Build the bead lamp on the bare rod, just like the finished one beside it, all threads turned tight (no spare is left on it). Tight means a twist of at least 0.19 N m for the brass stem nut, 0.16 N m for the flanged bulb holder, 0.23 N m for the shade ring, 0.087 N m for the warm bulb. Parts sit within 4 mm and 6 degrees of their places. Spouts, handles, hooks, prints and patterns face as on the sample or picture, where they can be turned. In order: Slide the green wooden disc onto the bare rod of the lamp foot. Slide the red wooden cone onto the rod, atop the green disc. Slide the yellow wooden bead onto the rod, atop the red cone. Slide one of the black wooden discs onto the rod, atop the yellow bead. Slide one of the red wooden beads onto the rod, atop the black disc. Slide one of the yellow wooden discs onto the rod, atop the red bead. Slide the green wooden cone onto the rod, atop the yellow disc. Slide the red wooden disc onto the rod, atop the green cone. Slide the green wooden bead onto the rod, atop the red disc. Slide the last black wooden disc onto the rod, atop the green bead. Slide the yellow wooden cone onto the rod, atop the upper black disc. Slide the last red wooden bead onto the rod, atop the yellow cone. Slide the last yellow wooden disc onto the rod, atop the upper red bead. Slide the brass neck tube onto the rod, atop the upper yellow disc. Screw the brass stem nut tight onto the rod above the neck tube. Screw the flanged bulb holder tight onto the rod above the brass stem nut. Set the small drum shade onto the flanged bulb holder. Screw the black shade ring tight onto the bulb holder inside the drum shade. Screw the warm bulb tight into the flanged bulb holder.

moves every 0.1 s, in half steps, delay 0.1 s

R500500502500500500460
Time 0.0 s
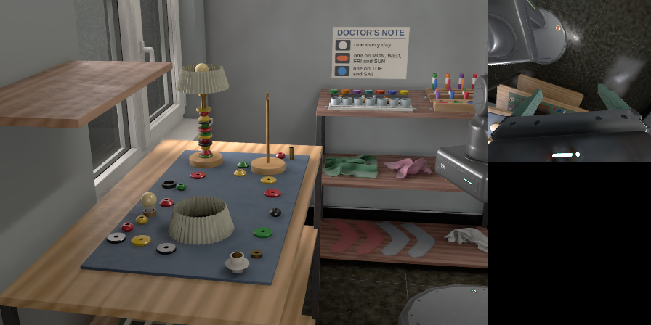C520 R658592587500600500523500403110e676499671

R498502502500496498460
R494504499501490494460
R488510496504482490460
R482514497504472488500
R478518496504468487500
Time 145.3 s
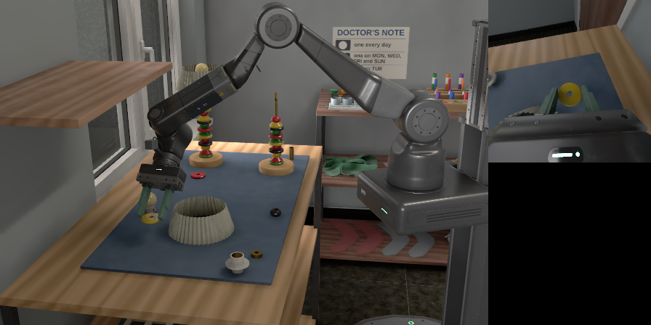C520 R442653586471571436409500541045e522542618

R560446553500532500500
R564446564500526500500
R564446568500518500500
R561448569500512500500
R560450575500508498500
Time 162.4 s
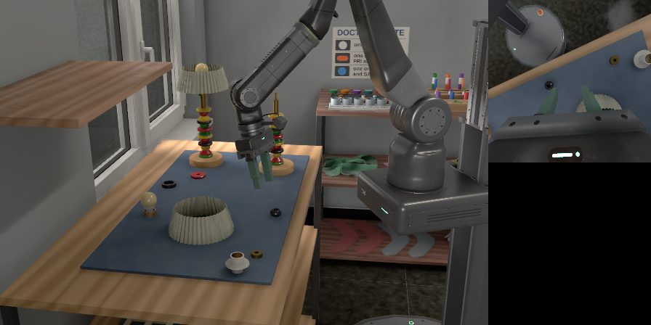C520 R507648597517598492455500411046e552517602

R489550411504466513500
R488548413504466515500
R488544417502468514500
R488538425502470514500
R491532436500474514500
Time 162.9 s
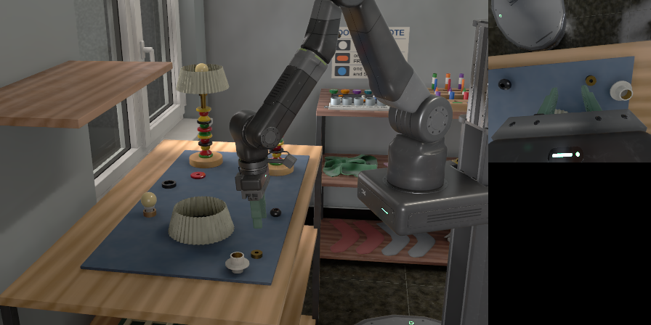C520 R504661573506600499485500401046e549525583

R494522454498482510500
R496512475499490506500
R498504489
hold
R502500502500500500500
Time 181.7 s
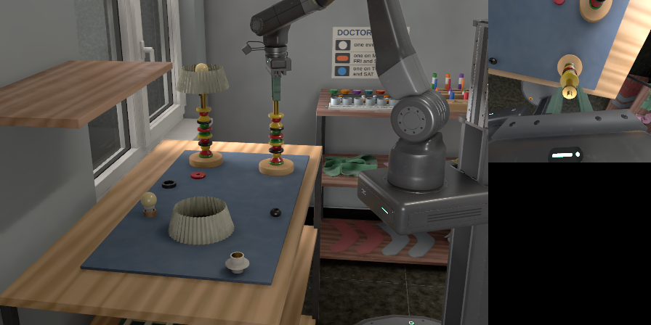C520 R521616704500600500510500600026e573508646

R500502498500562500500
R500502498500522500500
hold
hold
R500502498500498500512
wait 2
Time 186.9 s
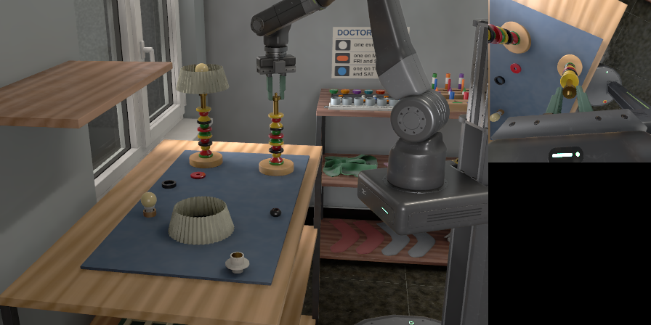C520 R521616704499600500600501502026e574508646

R500502498500608498500
R502502498500606500500
R500502498500606500500
R500502498498608498500
R500502498498608500500
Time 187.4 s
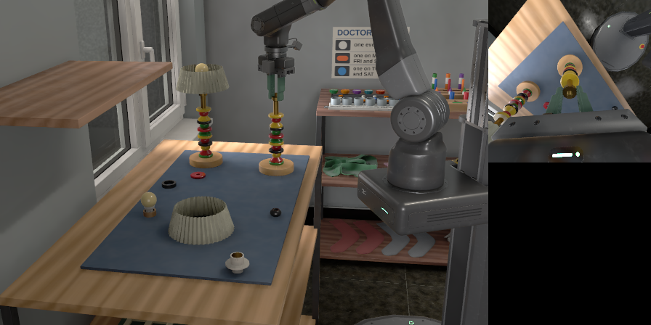C520 R521616704500600500545500411026e573508646

R502502498498608500500
R500502498498608500500
R500502498498608500500
R500502498498608500500
R500502498498606500500
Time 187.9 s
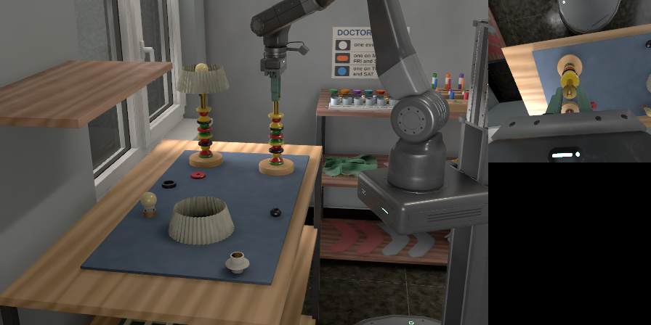C520 R521616704500600501455500411026e573508646

R501502496498606500500
R501502496500608500500
R500502498500608502500
R500502498500608502500
R500502498500608500500
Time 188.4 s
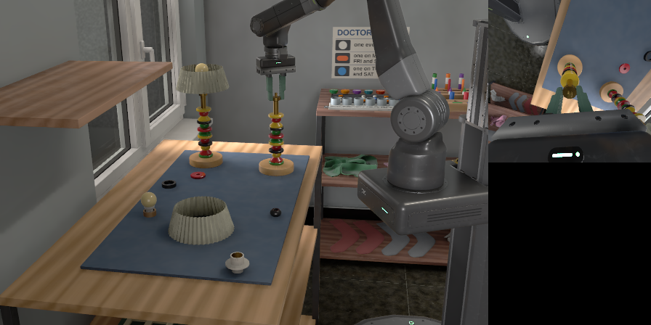C520 R521616704500600500400500502026e573508646

R500502498500608502500
R500502498500606502500
R500502498500606500500
R500502498500608500500
R500502498500608500500
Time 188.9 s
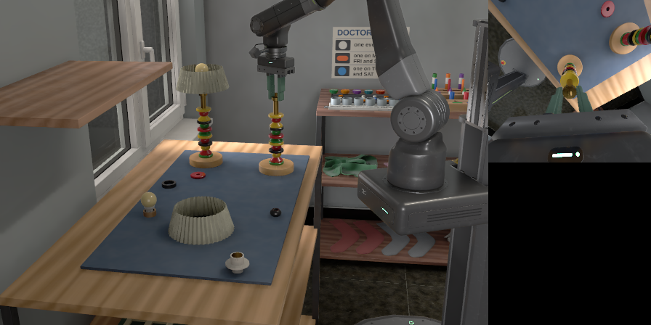C520 R521616704500600500450501587026e573508646

R500502498502608500500
R500502498502608500500
R500502498500600500500
R500502498500562500500
hold
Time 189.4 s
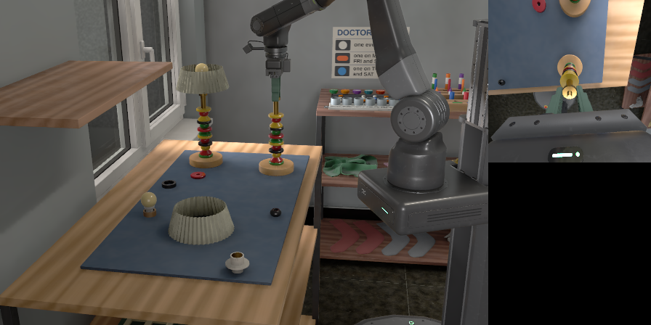C520 R521616704500600499533501594026e573508646

hold
R500502498502500500500
hold
hold
R500502498500498500512
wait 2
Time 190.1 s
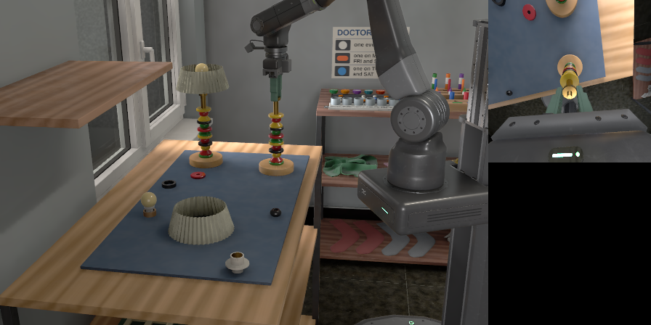C520 R521616704500600499537501593026e573508646

hold
hold
hold
R502498498502492500500
R502496498502454500500
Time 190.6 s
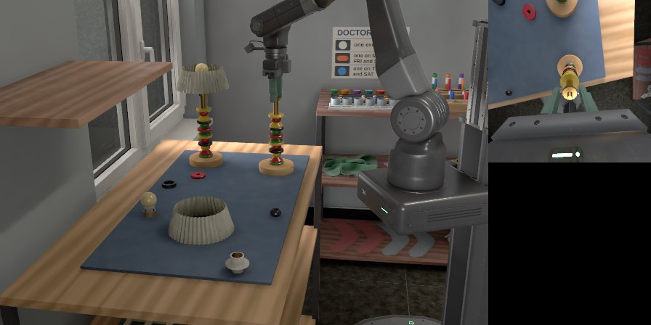C520 R521617704500600500530500596038e573508646

R500496498500414500500
R500496498500396500500
R502498498500394500500
R502498498500392500500
R500500498500392500500
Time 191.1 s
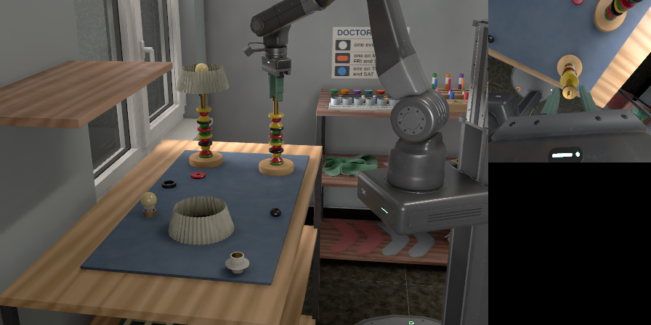C520 R521616704500600500445500583038e573508646

R500500498500392500500
R502498498500392500500
R502498498500394500500
R502500498500394500500
R500500498500392500500
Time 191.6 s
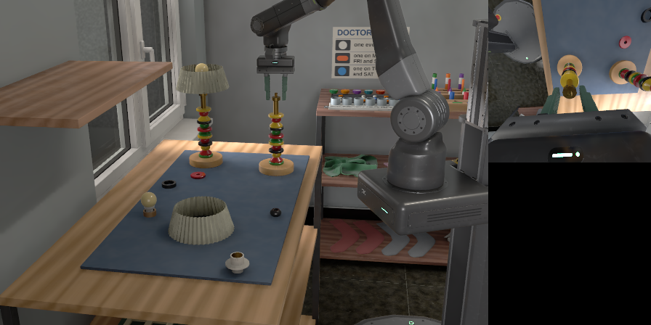C520 R521616704500600500401500486038e573508646

R500498498500392500500
R500498498500392500500
R502498498500392500500
R502500498500394500500
R502500498500394500500
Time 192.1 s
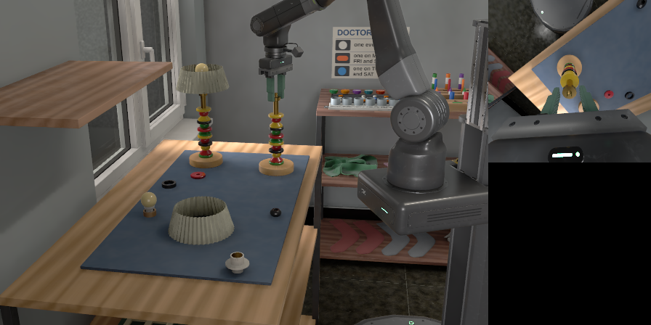C520 R521616704500600500461500408038e573508646

R500498498500392500500
R500498498500392500500
R500498498500392500500
R502500498500392500500
R502500498500392500500
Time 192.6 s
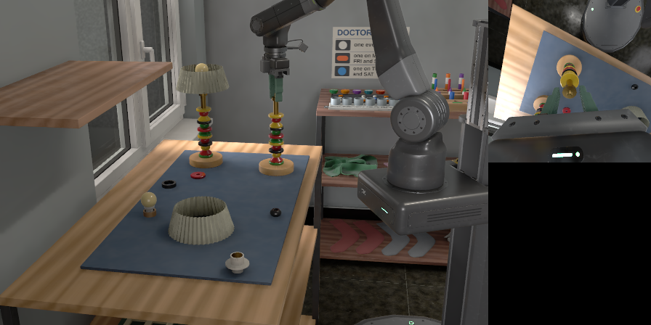C520 R521616704500600500559499419038e573508646

R502498498500394502500
R500498498500394502500
R500498498502392500500
R500498498502392500500
R502498498500392500500
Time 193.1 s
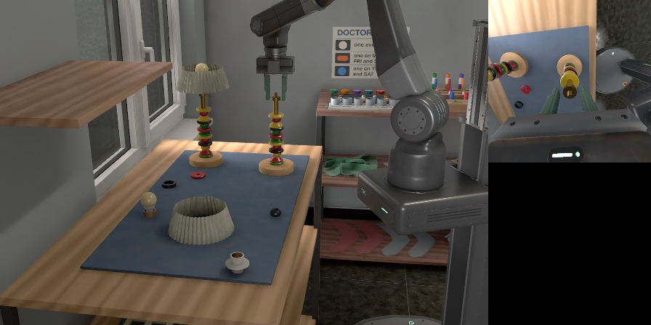C520 R520616704500600500600500499038e573508646

R502500498500392500500
R502500498500400500500
R500498498500438500500
hold
hold
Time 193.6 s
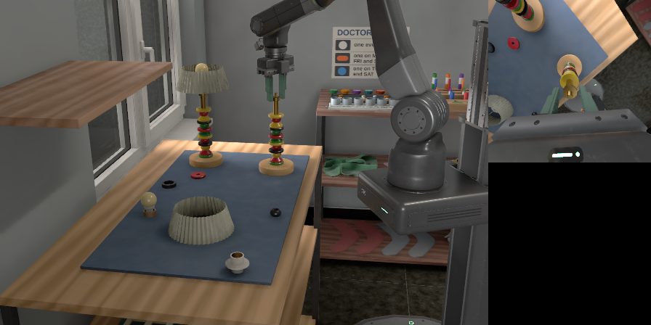C520 R521616704500600500578500563038e573508646

R502500498500500500482
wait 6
R500498498500500500494
hold
hold
R500500498500544500500
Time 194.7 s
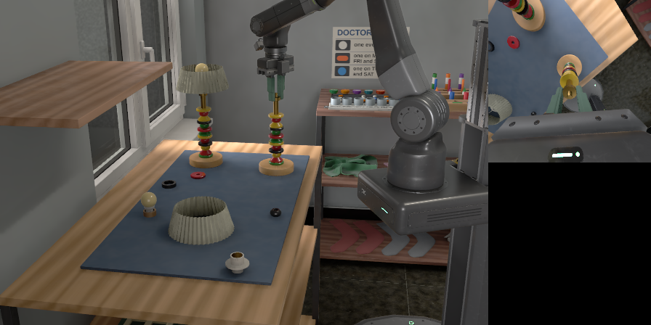C520 R521616704500600500578500563025e573508646

R500500498500586500500
R500502498500598500500
R500502498500600500500
R500502498500600500500
R500502498500600500500
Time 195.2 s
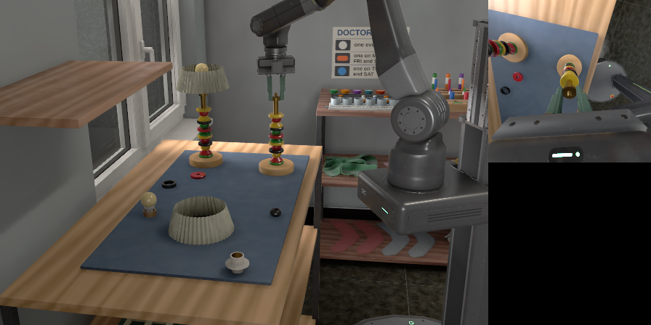C520 R521616704500600500598500478025e573508646

R500502498500600500500
R500502498500600500500
R500502498500600500500
R500502498500602500500
R500502498500602500500
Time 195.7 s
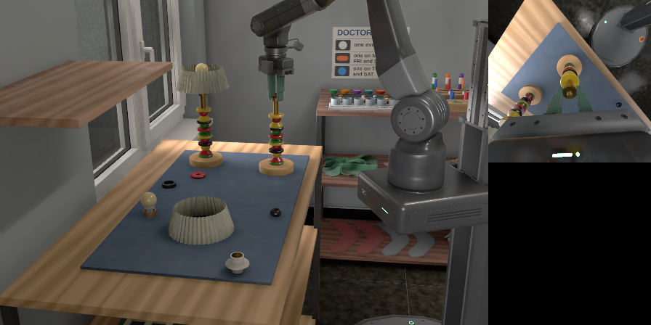C520 R521616704500600500538500408025e573508646

R500502498500600500500
R500502498500600500500
R500502498500600500500
R500502498500600500500
R500502498500600500500
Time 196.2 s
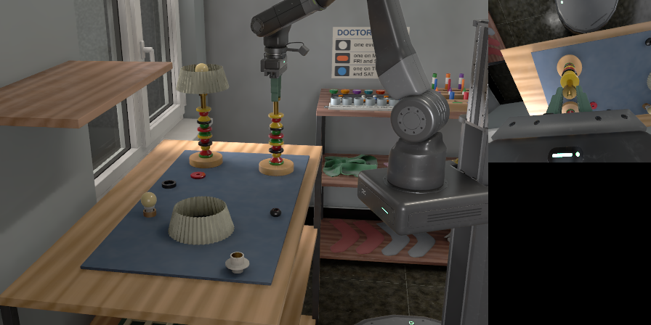C520 R521616704500600500454500411025e573508646

R500504498500600500500
R500504498500600500500
R500506498500600500500
R500506498500600500500
R500508498498600500500
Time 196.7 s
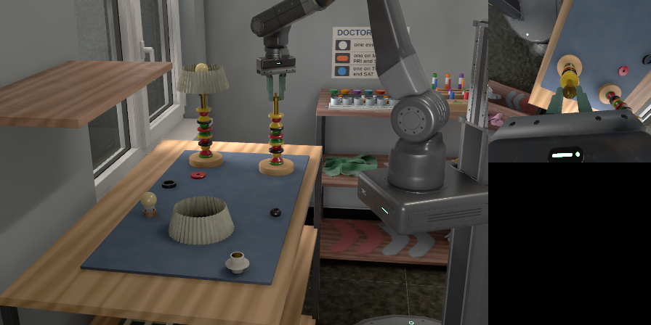C520 R521616704500600500400500496025e573508646

R500508498498598500500
R500510498500582500500
R500510498500566500500
R500512498498558500500
R500512498498556500500
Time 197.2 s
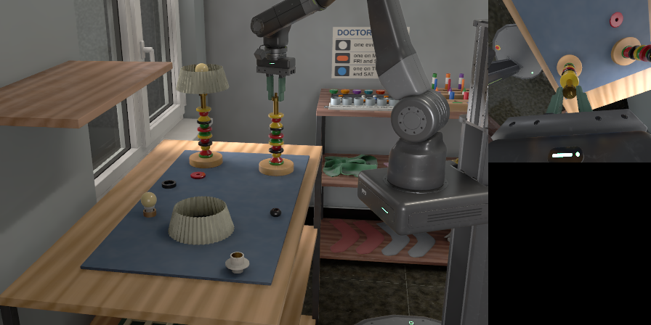C520 R521616704500600500423500564025e573508646

R500512498500556500500
R500512498500558500500
R500512498500558500500
R500512498500552500500
R500512498500532500500
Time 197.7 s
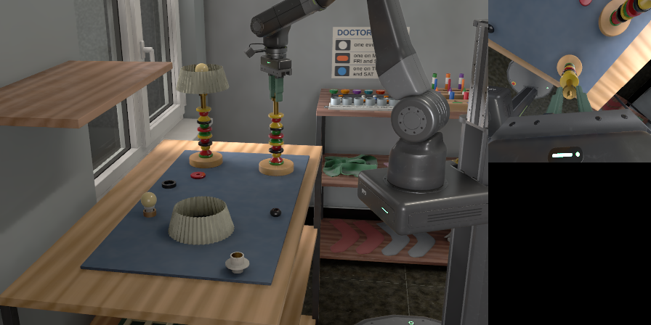C520 R521617704500600500467500594025e573508646

hold
hold
R500506498
R500502498500500500513
R500500498
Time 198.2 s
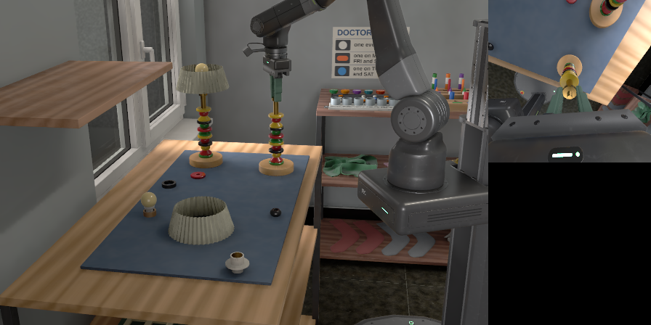C520 R521617704500600500472500596025e573508646

hold
hold
hold
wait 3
R502500498500492500500
R503498496500458500500
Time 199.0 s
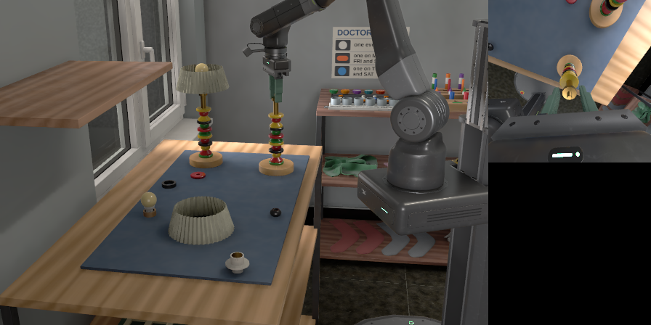C520 R521617704500600500469500595038e573508646

R502496498500422500500
R500496498500406500500
R500498498500402500500
R502500498500402500500
R502500498500402500500
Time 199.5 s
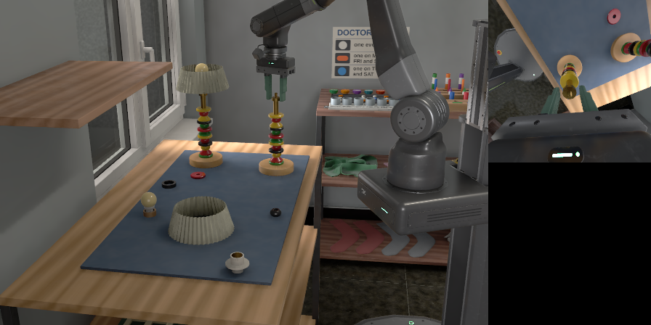C520 R521616704500600500408500540038e573508646

R500498498500402500500
R500498498500404500500
R502500498500404500500
R502500498500402500500
R500498498500402500500
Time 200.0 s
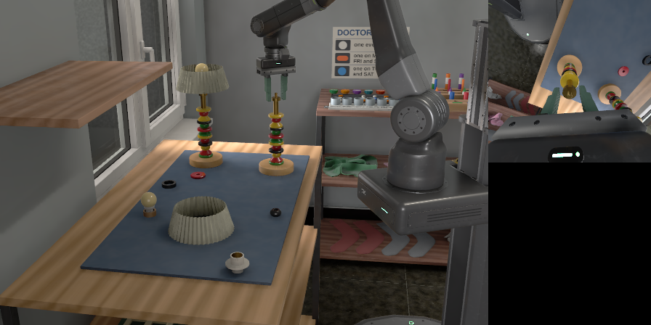C520 R521616704500600500413500450038e573508646

R500498498500402500500
R502500498500402500500
R502500498500410500500
R502498498500444500500
hold
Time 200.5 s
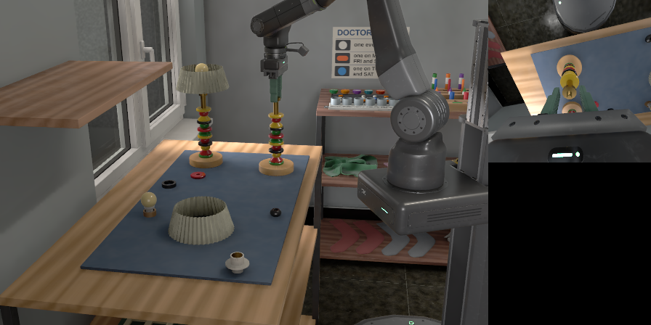C520 R521616704500600500476500403038e573508646

hold
R500500498500500500482
hold
hold
hold
hold
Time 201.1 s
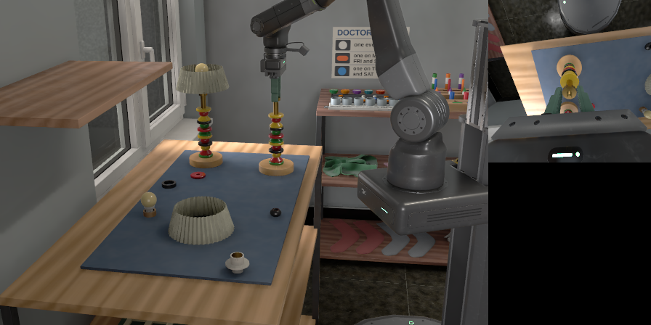C520 R521617704500600500477500403026e573508646

hold
R500498498500500500492
R500502498
R502506498500506500500
R500506498500538500500
R500506498500570500500
R500506498500584500500
R500508498500586500500
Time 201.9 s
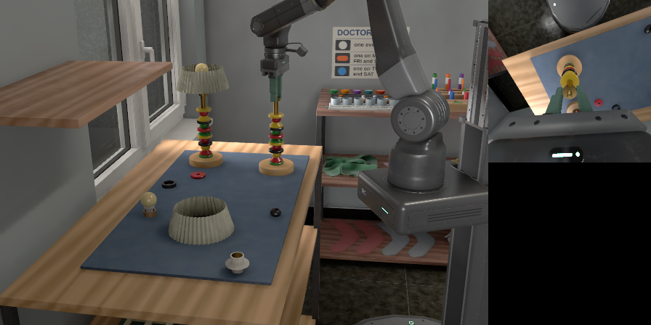C520 R520617704500600500439500420026e573508646

R502508498500580500500
R503510496500570500500
R503510496500564500500
R502512498500562500500
R500512498500564500500
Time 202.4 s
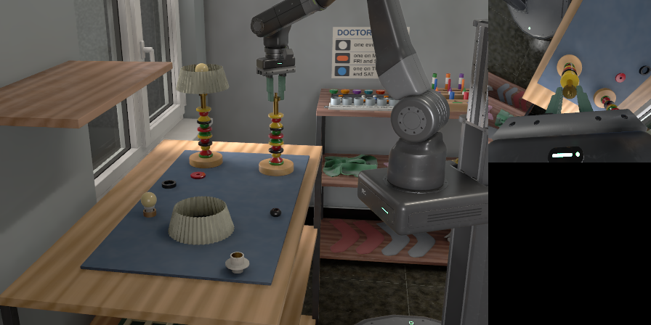C520 R521617704500600500406500465026e573508646

R502512498498564500500
R502512498498564500500
R502510498500558498500
R500510498500538498500
R502510498
